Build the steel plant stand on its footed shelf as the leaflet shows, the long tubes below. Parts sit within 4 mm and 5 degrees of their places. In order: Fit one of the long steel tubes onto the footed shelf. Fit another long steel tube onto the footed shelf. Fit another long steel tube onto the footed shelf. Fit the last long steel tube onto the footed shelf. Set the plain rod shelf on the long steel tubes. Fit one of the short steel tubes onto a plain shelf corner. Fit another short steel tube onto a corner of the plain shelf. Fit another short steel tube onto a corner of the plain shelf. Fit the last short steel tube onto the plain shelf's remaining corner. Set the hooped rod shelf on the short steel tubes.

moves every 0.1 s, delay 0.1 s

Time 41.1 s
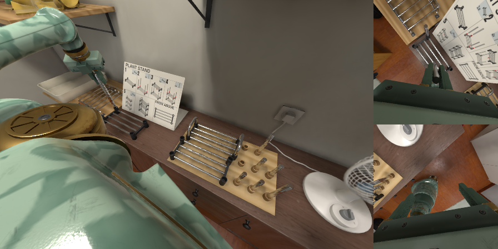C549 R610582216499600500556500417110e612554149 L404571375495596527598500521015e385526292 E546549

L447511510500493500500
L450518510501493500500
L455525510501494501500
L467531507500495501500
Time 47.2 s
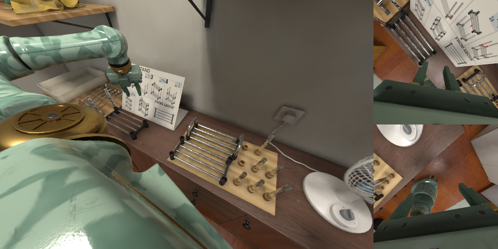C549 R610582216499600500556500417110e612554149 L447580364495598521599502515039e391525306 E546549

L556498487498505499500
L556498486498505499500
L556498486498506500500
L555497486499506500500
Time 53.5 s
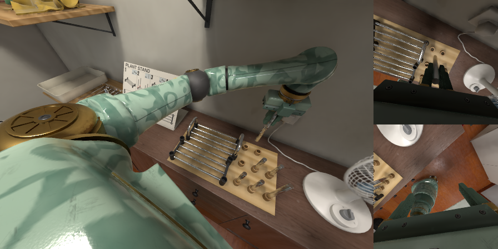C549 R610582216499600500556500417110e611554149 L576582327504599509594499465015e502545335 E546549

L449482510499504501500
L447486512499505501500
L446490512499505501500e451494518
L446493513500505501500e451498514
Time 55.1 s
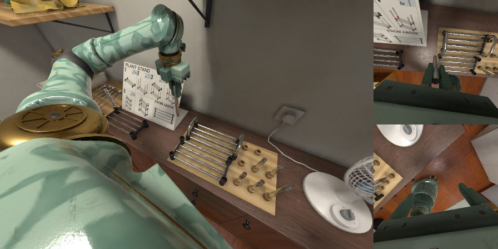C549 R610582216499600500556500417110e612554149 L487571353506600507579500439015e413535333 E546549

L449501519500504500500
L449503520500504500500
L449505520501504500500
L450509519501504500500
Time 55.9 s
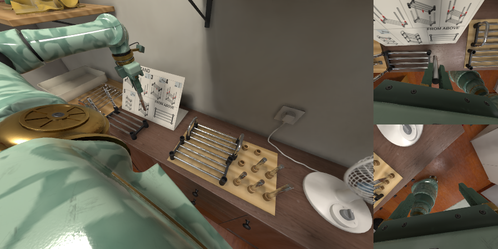C549 R610582216499600500556500417110e612554149 L447579368507600506572499431015e394525312 E546549

L490527502
L496517500
L500509499500500501500
hold
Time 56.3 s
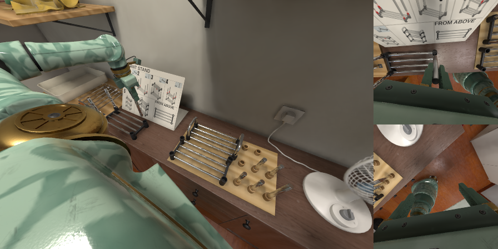C549 R610582216499600500556500417110e612554149 L441590370507600506570500429015e393526310 E546549

L500500500
hold
hold
hold
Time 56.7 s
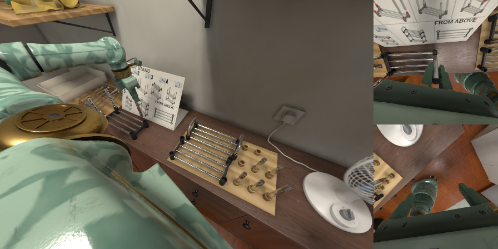C549 R610582216499600500556500417110e612554149 L441591370506600506570500429015e393526310 E546549

L501506501
L502513502
L502520502
L501523501
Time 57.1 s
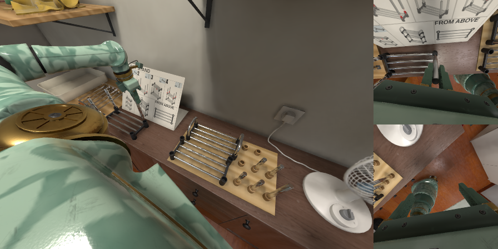C549 R610582216499600500556500417110e612554149 L442597371506600506570500429015e394527312 E546549

L501519500
L500514500
L500512500
L500511500
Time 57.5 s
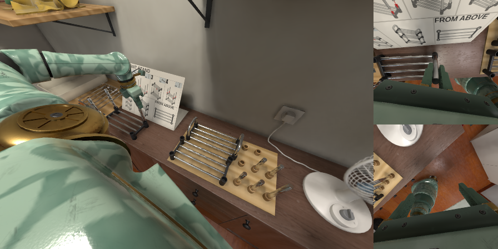C549 R610582216499600500556500417110e612554149 L442604371506600506570500429015e395528314 E546549

L500511500
L500510500e500505501
hold
hold
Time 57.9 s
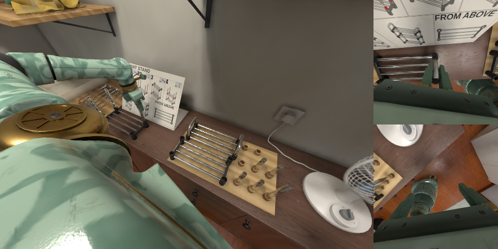C548 R610582216499600500556500417110e611554149 L442608371506600506570500429015e395530315 E546549

hold
L500501500500500499524
L500500500
L500499500500500500500
hold
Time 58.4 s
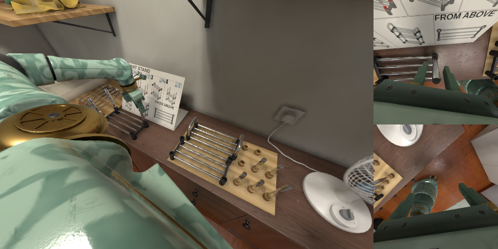C549 R610582216499600500556500417110e612554149 L442608371506600506570500429039e395530314 E546549

hold
hold
hold
hold
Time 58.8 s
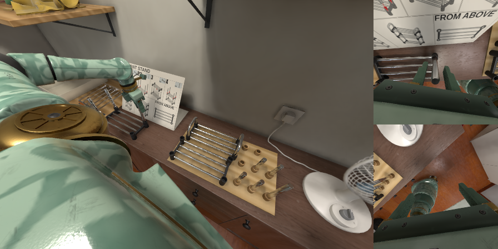C549 R610582216499600500556500417110e612554149 L442607371506600506570500429039e395530314 E546549

hold
hold
hold
L500492500
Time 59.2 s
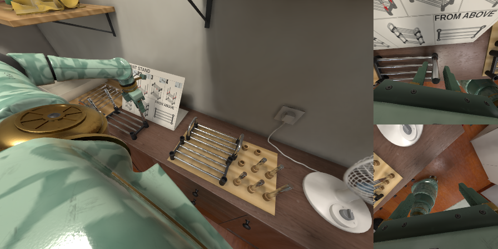C549 R610582216499600500556500417110e612554149 L442607371506600506570500429039e395530314 E546549

L502482501500499500500
L509470502500498500500
L518463502500498500500
L530464497500497500500
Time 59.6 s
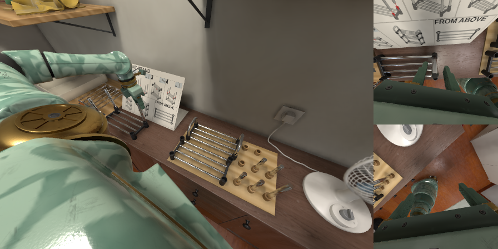C549 R610582216499600500556500417110e612554149 L445598372506600507571500430039e396528315 E546549

L540469490500497500500
L545477482499497500500
L547484477499496500500
L547489474500496500500
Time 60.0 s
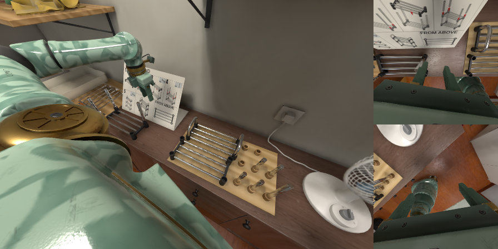C549 R610582216499600500556500417110e612554149 L459587367506600507574500433039e399529319 E546549

L547492472500496500500
L546494471499496499500
L546495470499495499500
L546495469499495500500
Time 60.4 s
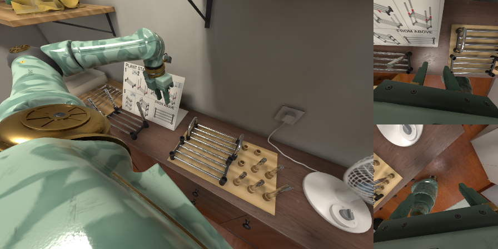C549 R610582216499600500556500417110e612554149 L482583354505600507579500438039e411535332 E546549

L546496469500495500500e540514527
L545496469500495500500
L545496469500495500500
L545497468499495500500
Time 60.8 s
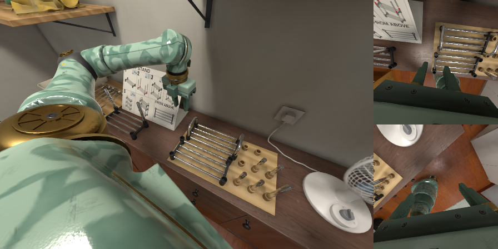C549 R610582216499600500556500417110e612554149 L502581341504600508583501444039e431540343 E546549

L544497468499495500500
L544496468500495499500
L544496467500495499500
L544496467499495500500
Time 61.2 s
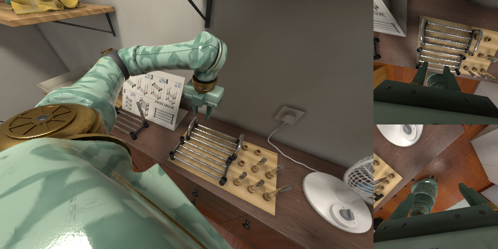C549 R610582216499600500556500417110e612554149 L521579327504600508587501450039e456539348 E546549

L544496467499495500500
L544495466500495499500e557493493
L543495466500495499500e555494489
L543496466499495499500e552493485
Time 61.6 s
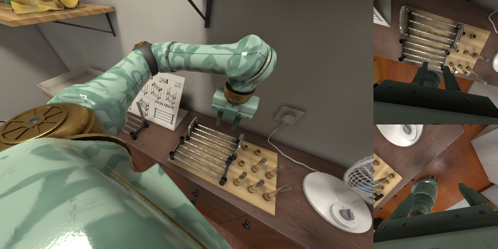C549 R610582216499600500556500417110e612554149 L540578313503600508590501457039e481535345 E546549

L543497466499495499500e550494481
L543498466500496499500e550495476
L542500465500496499500e547497473
L542503465499496499500e544500470
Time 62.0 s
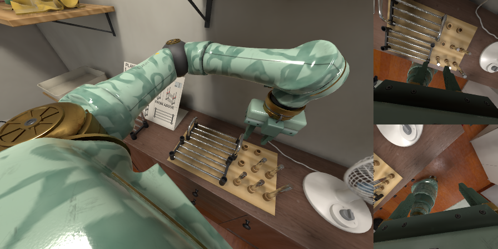C549 R610582216499600500556500417110e612554149 L558577298502600509593501463039e503531335 E546549

L541507465499496499500e542504467
L538515466500496499500e538511466
L535523467500496499500
L527531474499497498500
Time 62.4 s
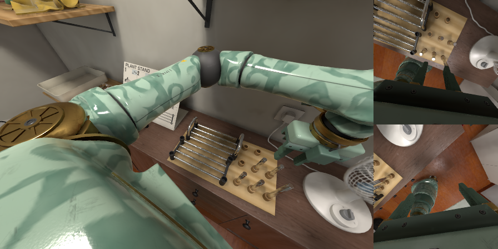C549 R610582216499600500556500417110e611554149 L575581283501600509595502469039e520535320 E546549

L517535482499498498500
L508529492
L503520498499499499500
L500511500
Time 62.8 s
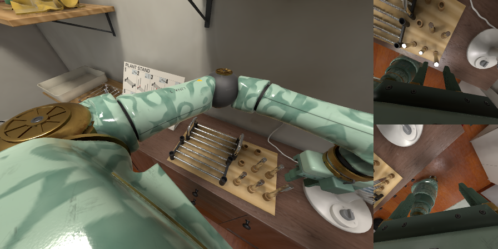C549 R610582216499600500556500417110e611554149 L582593276502600509596501471039e523542315 E546549

hold
hold
hold
hold
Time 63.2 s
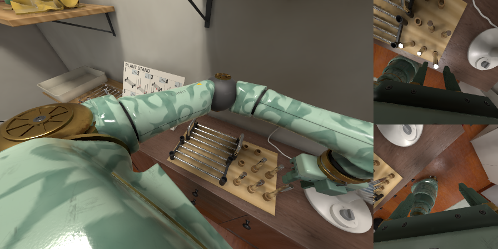C549 R610582216499600500556500417110e611554149 L582596276503600508596500472039e523544315 E546549

L500507500
L501516500500500500494
L501526499e499521495
L500531499500500500497e498526495
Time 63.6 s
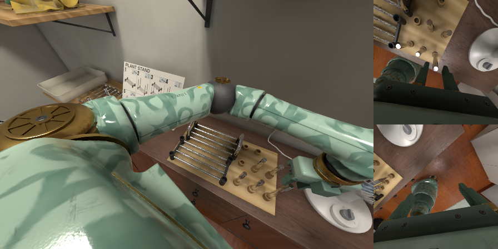C549 R610582216499600500556500417110e611554149 L583602276502600508596500472033e523549314 E546549

L499528500
L499520500
L500510500
hold
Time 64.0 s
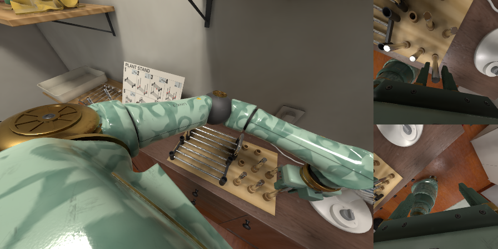C549 R610582216499600500556500417110e611554149 L583611276502600508596500472030e522555313 E546549

hold
L499499500500500500470
hold
hold
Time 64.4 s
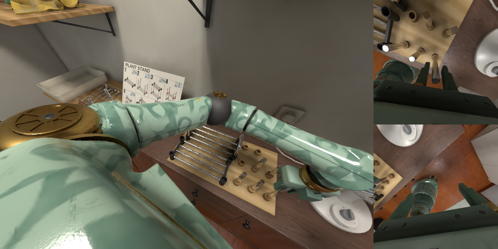C549 R610582216499600500556500417110e611554149 L582611276502600508596500471016e522555313 E546549

hold
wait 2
L500491500
L500481500
L499472502
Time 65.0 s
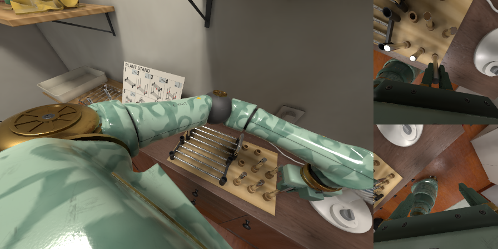C549 R610582216499600500556500417110e611554149 L583607276503600508596500472015e522553314 E546549

L497465506500501500500
L492460516500502500500
L485460527500503500500e485476523
L477466535500503500500e476481530
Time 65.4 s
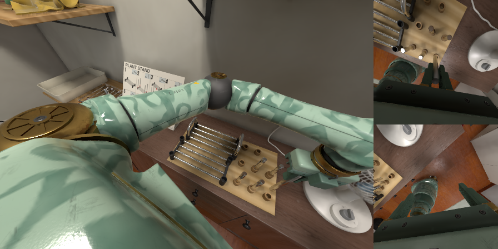C549 R610582216499600500556500417110e611554149 L579592283503600508595499469015e519542321 E546549

L470473539500504501500e469484533
L465480539500504501500e464488533
L462484538500504501500e460491531
L459487537500504501500e456494529
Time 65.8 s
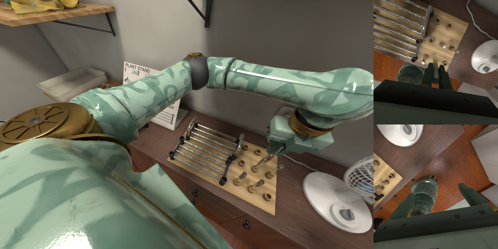C549 R610582216499600500556500417110e611554149 L567583297504600508593499464015e508538331 E546549

L457489537500504501500e452496527
L456492536501504501500e451498523
L455493534501504501500e450499519
L454493533500504501500e446500516
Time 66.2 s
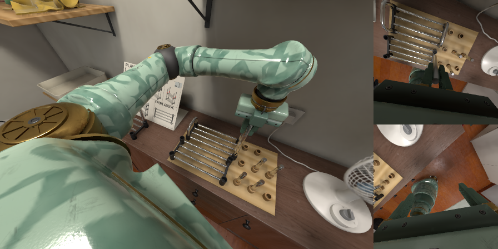C549 R610582216499600500556500417110e611554148 L549578312504600508591499458015e488536343 E546549

L453494532500505501500e444501512
L452495531500505501500e444502507
L451495530500505501500
L451495529500505501500
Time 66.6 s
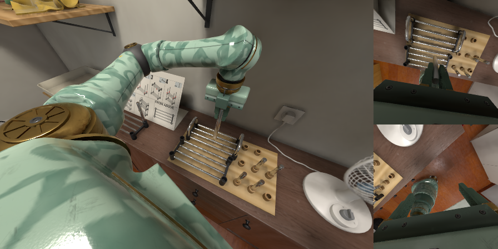C549 R610582216499600500556500417110e611554148 L529576326505600508588499452015e464537348 E546549

L450495527500505500500
L449495525500505500500
L448495524500504501500
L447495522500504501500
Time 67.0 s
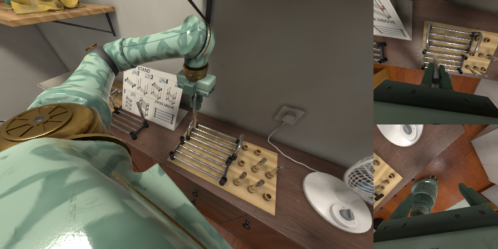C549 R610582216499600500556500417110e612554149 L508573337506600507584499446015e439537345 E546549

L447495520500505501500
L446496517500505501500
L445496515500505501500
L444496513500504500500
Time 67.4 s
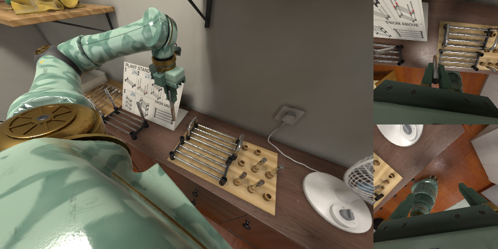C549 R610582216499600500556500417110e612554149 L482571346506600507579500439015e410533330 E546549

L444497511501504500500
L444499508501504500500
L444502505500504501500
L444506502500504501500e474503456
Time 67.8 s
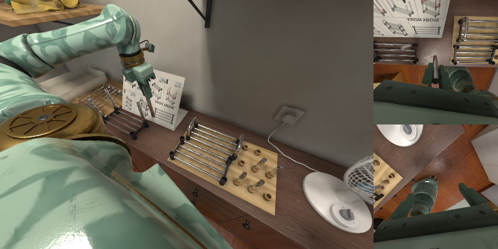C549 R610582216499600500556500417110e612554149 L458571350506600507575499434015e393529311 E546549

L445510501500504501500
L448517499500503500500
L452524497500503500500e486516462
L463531497501503501500e491520471
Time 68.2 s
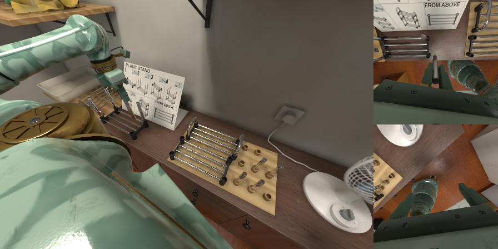C549 R610582216499600500556500417110e612554149 L438577350507600506572499431015e386532296 E546549

L476534498500502501500e495519481
L489528499500502501500e498514490
L497519499e499509495
L500509499e501505500
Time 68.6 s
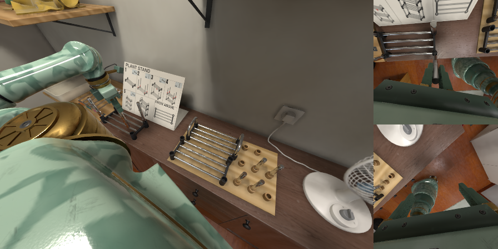C549 R610582216499600500556500417110e612554149 L429590349507600506570500429015e383540287 E546549

hold
hold
L500499500
hold
hold
